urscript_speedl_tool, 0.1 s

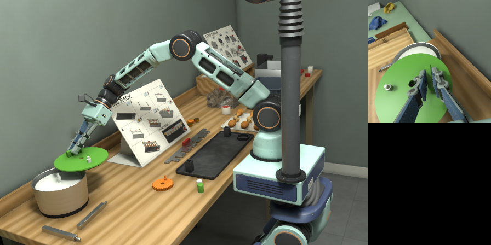R -452 541 1324, -54 65 -54, -71 0 71, 13. Base. Camera 714, -3 34 94, 100 9 0

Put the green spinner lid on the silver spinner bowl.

speedl(in_tool([0.112, 0.009, 0.146, 0.00, 0.00, 0.00]), a=5)
rq_move(255)
set_base([0.000, 0.000, 0.00])
